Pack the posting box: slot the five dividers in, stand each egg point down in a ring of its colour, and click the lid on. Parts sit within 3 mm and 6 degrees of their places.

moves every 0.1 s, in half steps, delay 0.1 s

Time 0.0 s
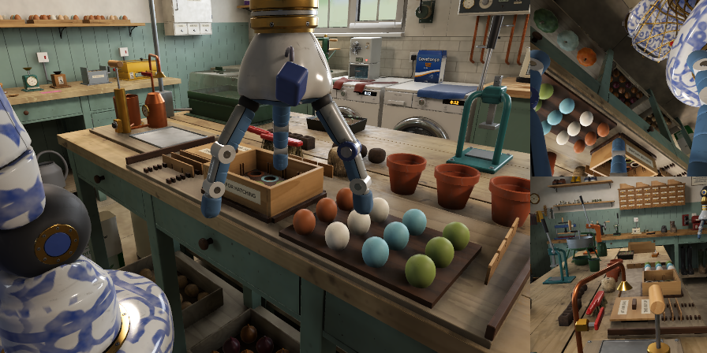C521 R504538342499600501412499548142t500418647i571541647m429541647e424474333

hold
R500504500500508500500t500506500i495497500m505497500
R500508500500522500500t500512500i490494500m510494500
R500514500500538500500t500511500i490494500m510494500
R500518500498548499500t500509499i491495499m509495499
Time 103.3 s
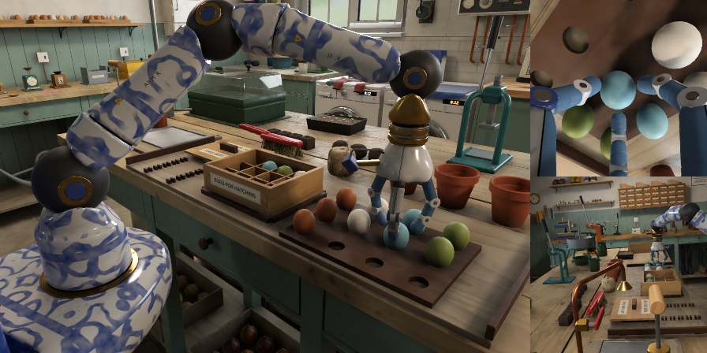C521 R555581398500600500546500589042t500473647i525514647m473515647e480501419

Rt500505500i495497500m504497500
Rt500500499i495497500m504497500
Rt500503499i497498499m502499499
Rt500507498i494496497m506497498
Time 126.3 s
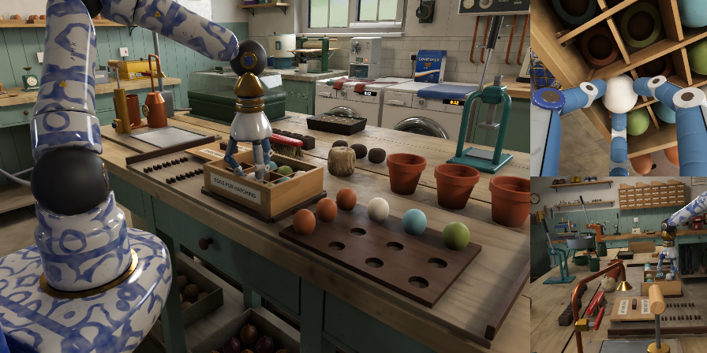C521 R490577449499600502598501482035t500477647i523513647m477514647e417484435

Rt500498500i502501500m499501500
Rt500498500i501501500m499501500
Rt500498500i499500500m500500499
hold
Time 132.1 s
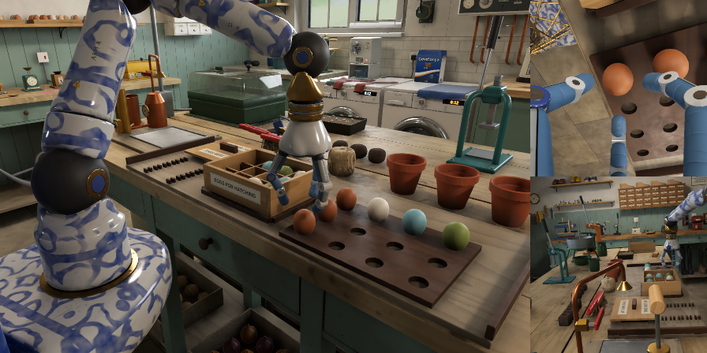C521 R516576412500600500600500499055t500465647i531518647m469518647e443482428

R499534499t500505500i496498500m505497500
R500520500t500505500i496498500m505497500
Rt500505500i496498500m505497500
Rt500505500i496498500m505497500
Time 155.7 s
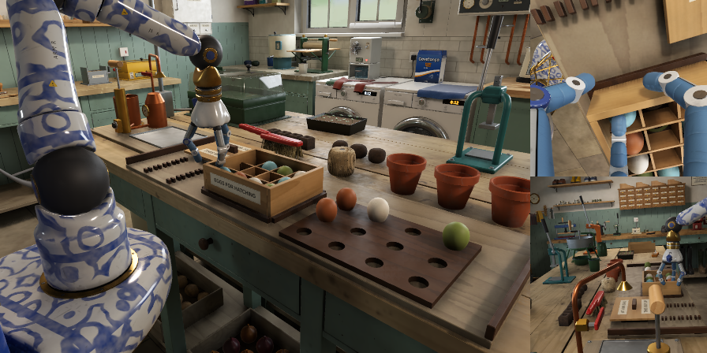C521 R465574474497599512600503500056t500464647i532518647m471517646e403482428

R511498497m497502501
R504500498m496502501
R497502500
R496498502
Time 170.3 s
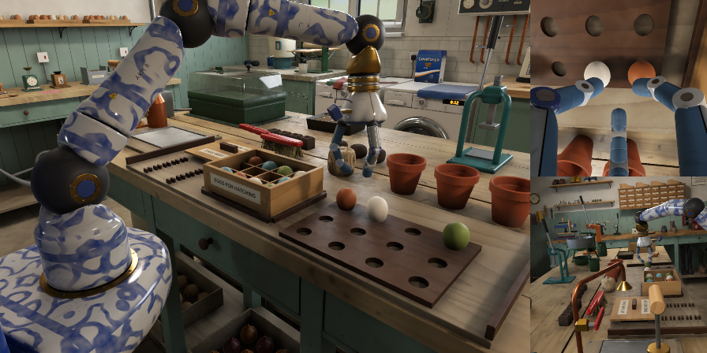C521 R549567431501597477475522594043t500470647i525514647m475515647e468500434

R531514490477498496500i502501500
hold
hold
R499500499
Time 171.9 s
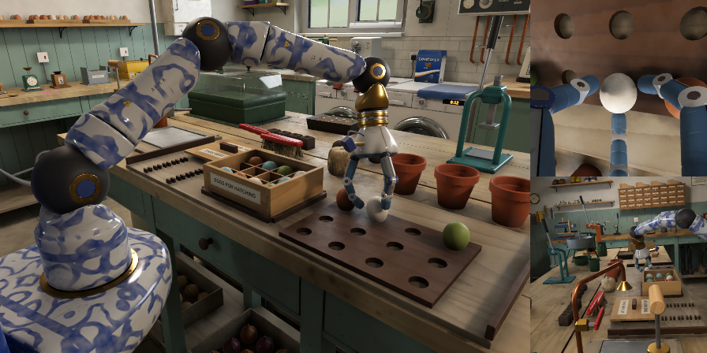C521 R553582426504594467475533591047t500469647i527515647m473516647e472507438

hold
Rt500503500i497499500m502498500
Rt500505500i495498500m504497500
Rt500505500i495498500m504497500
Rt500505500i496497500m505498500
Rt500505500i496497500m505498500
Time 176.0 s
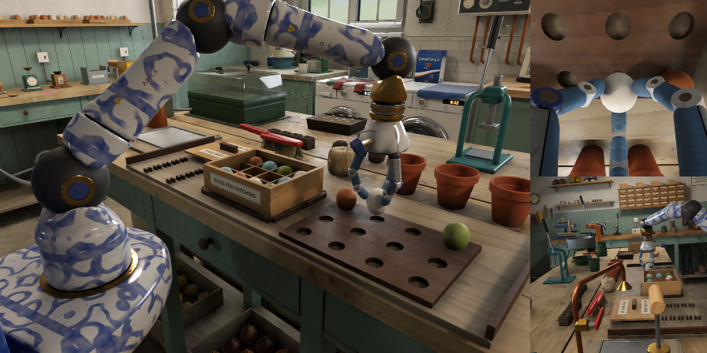C521 R553577422499600501474499597033t500475647i521512647m479513647e475499423

R500526500
R497526500
R499522499e505508510
Rt500506498i493494497m509495497e503508508
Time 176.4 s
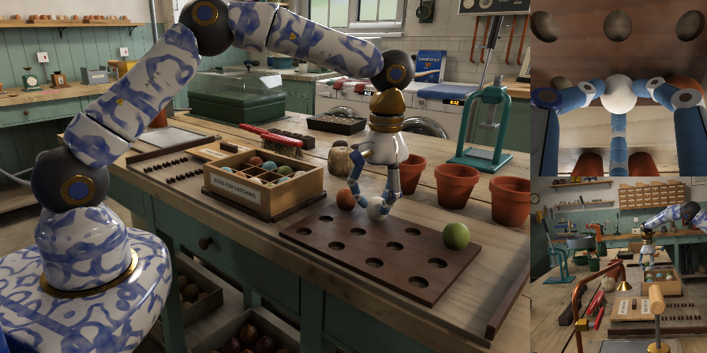C521 R553582423499600501474499597034t500476646i520513646m477513646e476500424

R497512497i492493497m511495497
Rt500506498i492492496m512495497
hold
R500500500500500500500
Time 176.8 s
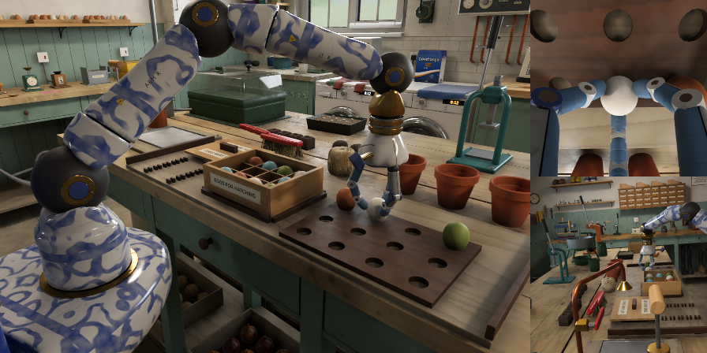C521 R553582423500600501474499597033t500477646i520513646m477513646e475500424

hold
hold
hold
R500500500500500500500
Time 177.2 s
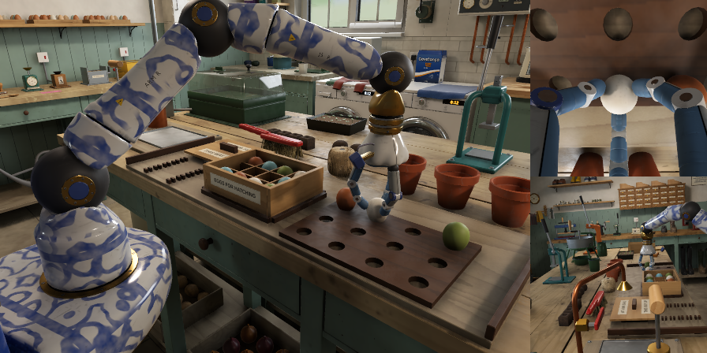C521 R553582423500600502474498597033t500476646i521512646m478513646e475500424

hold
hold
Ri490494496
hold
R500500500
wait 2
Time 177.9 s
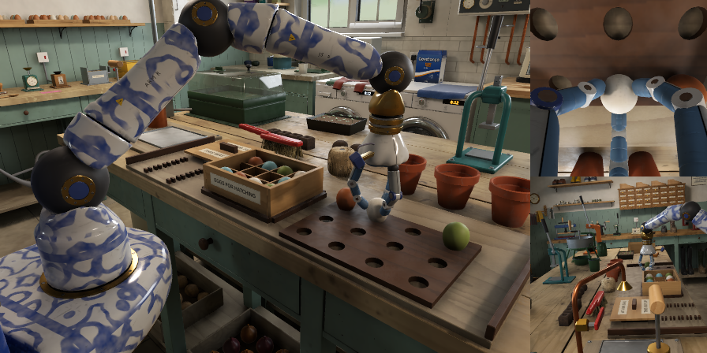C521 R553582423500600502474498597033t500476646i521512646m478513647e475500424

hold
Rt500504499i494497498m507497498
Rt500501500i499499500m501499500
Rt500499500i501500500m499500500
Rt500499500i501501500m499501500
Rt500498500i502501500m498501500
Rt500497500i502501500m498502500
Rt500496500i503502500m497502500
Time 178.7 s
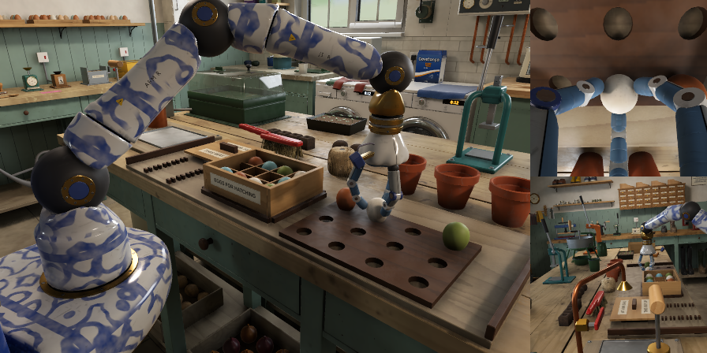C521 R553582423500600502474499597039t500473647i524514647m476514647e475500424

hold
Ri502501500
Rt500499500
R499496499
R497492497500500503500
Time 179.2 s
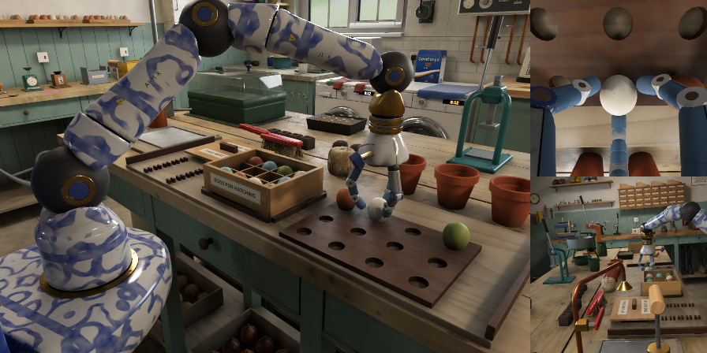C521 R553582423500600502474499597045t500470647i526515647m473516647e475499424

R496484496499500504500
R500478497
R499476499
hold
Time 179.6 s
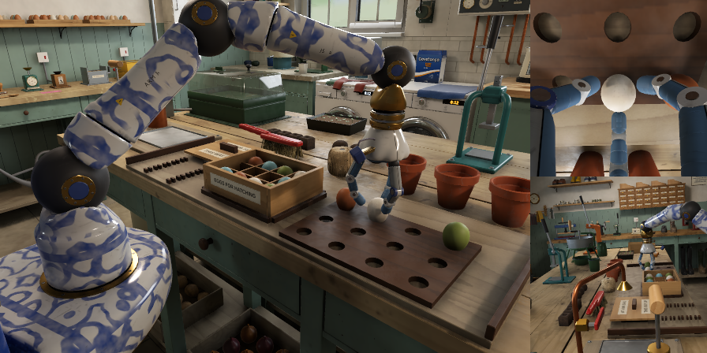C521 R553578422498600501474499597045t500469647i526515647m473516647e475499423

hold
hold
R500486500500500497500t500499500i501501500
R499470501
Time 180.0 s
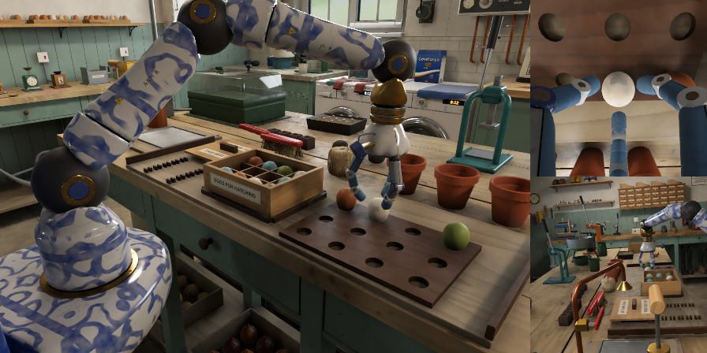C521 R553577422498600501474499597045t500469647i526515647m473516647e474498423

R497466503498500496500
R499472501
R499484501
hold
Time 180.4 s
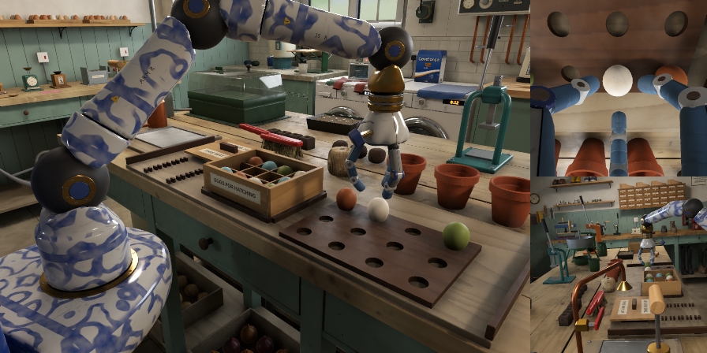C521 R552571423501600500474500597047t500469647i527516647m473516647e472496423

hold
R503502500501492501500t500498500i502501500m498501500
R503506500501482501500t500494500i505503500m495503500
R504510501503470503500t500495500
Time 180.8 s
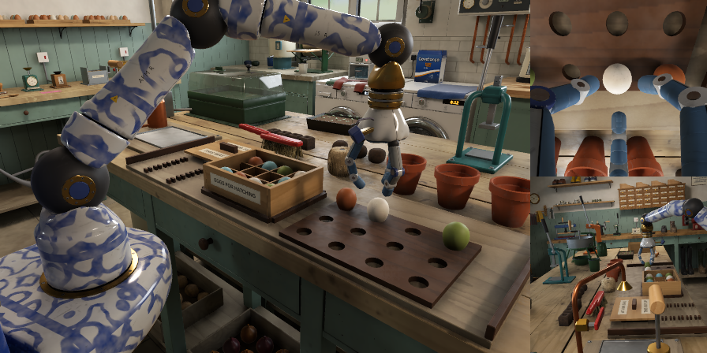C521 R553571423500600501471499596049t500467647i528516647m472516647e473496422

R506512503505462507500
R506510503505466507500
R504508501503476503500
R500504500501488501500
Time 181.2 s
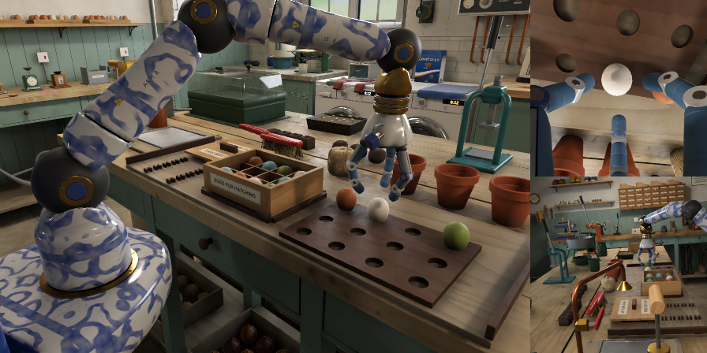C521 R554573423496600503449495586058t500463647i532519647m469519647e476498420

hold
hold
hold
R499516501t500503500i497498500m503498500
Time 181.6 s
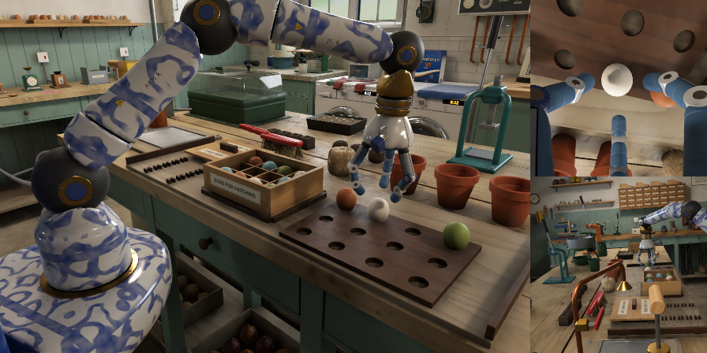C521 R554573423496600503447495584058t500463647i532519647m468519647e477499420

R500534500t500505500i495497500m505497500
R500540500500498500500t500505500
R500532500t500505500i495497500m505497500e503510511
R500518500t500505500i495497500m505497500
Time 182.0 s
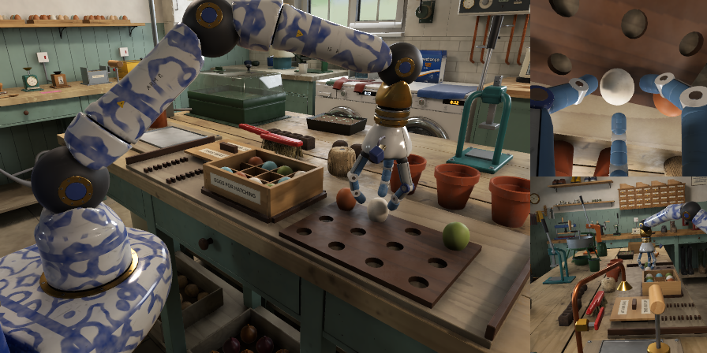C521 R554580423495600503446495584048t500468647i528516647m473516647e478500421

Rt500505500i495497500m505497500
Rt500505500i495497500m505497500
Rt500505500i495497500m505497500
Rt500503500i495497500m501499500
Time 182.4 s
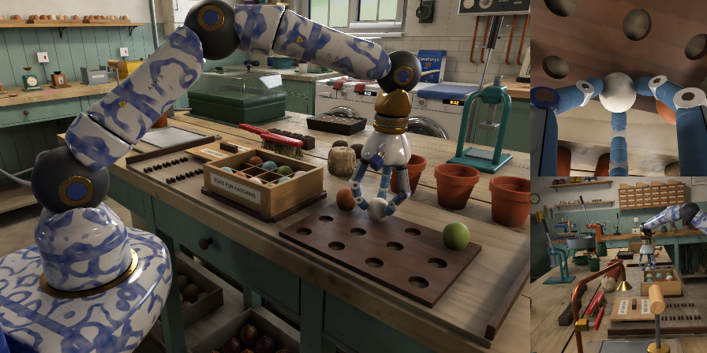C521 R554581423496600503446495584036t500474647i522513647m478513647e478501422

Rt500502499i497498498m504497498
Rt500506498i493496497m509495496
Rt500505498i495497497m507496497
hold
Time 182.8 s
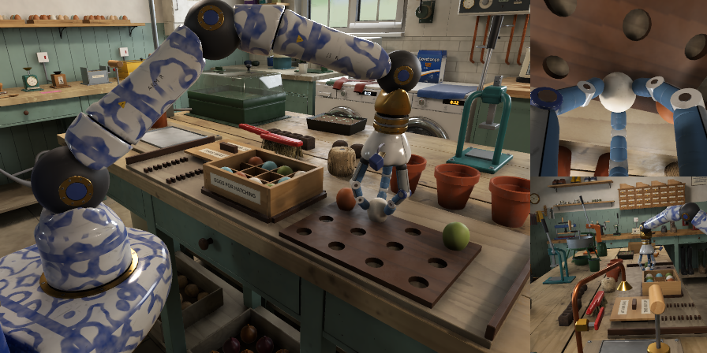C521 R554581423496600503446495584034t500475647i521512647m479512647e478501422

hold
R497472500
R491442508
R462424528500496500500
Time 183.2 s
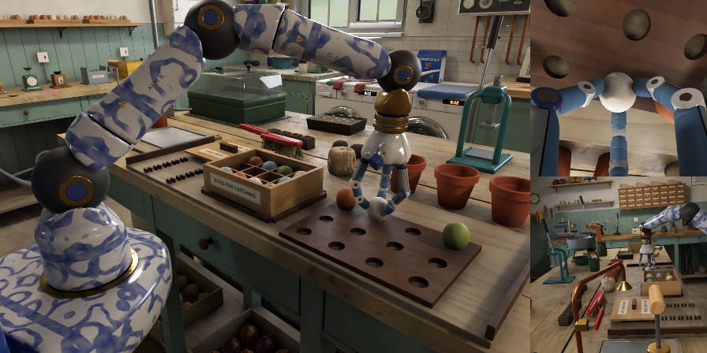C521 R553578423496600503446495584034t500475647i521512647m479513647e476499421

R432422552500494500500
R406434572500492500500t500505498i494496498m507495497
R394452579500490503500t500506498
R388470583500490503500m508495497
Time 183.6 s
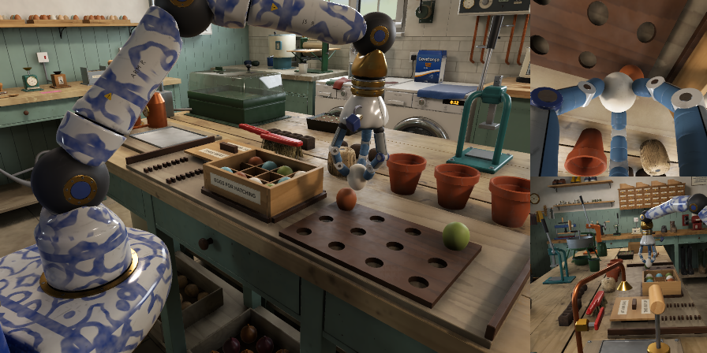C521 R538564434496600503442495581033t500475647i521512647m479512647e460487422

R387480584500490503500i493496497e415460499
R384488584500490503500
R386492586500490503500m507495497
R387496584500492503500
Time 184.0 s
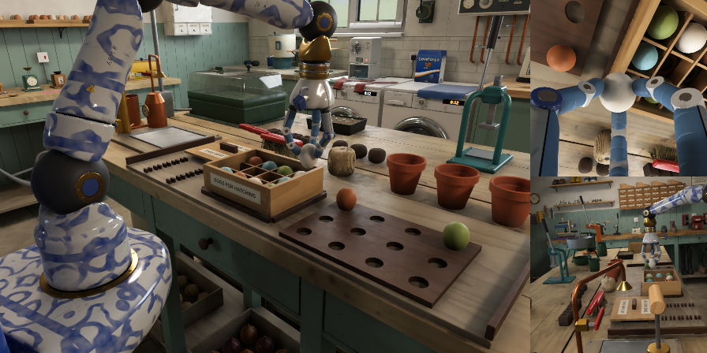C521 R515560451495600503437495577033t500475647i521512647m479512647e443479420

R386502586502492504500
R387514584502490504500
R392526578501490501500
R417540560501494501500
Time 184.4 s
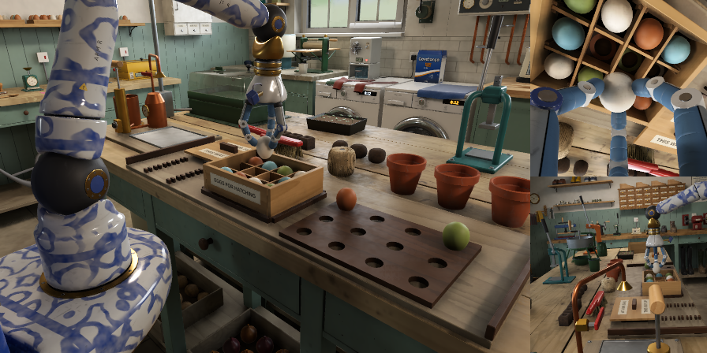C521 R491562468494600503432494573033t500475647i521512646m479512647e434476418

R450546535500496503500
R480532517
hold
R499500499
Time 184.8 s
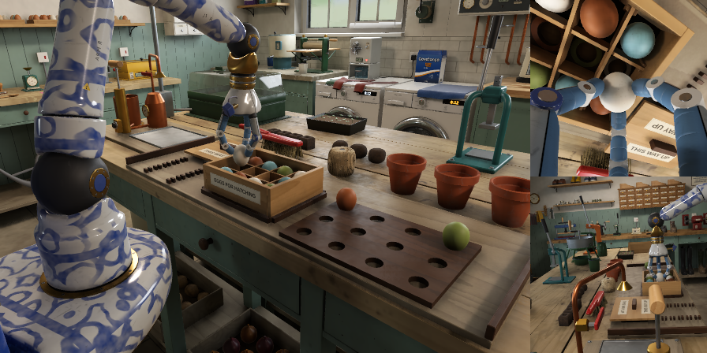C521 R482569475493600502430493571033t500475647i521512646m479512647e433477420

hold
R501502499
R501518499498500496500
R500532497498500493500
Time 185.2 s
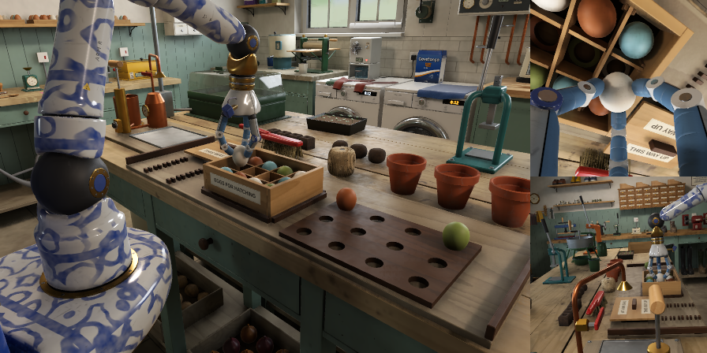C521 R482570475493600503430493571033t500475647i521512646m479512647e433477421

R499534499497500495500
R500528497
R501516499
Ri494495498
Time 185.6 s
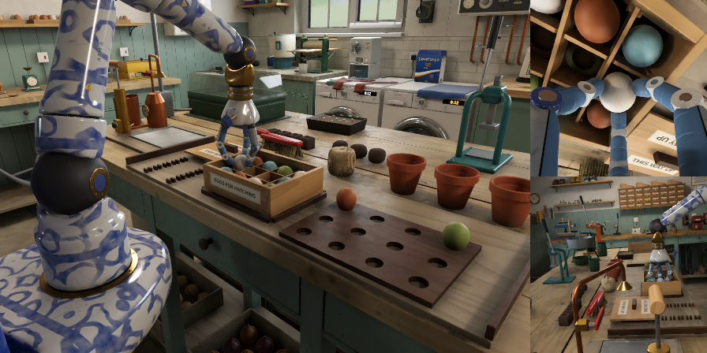C521 R482576475496600501430497571033t500475647i521512646m479512647e433478423

hold
hold
R500500500t500503499i497498499m504497499
Rt500501500i500500499m500499500
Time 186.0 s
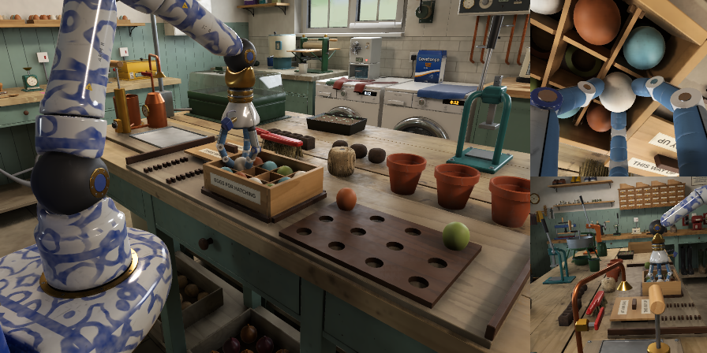C521 R482576475496600501430497571033t500475647i521512647m479512647e433478423

Rt500499500i501501500m499500500
Rt500498500i501501500m498501500
Ri501501500
hold
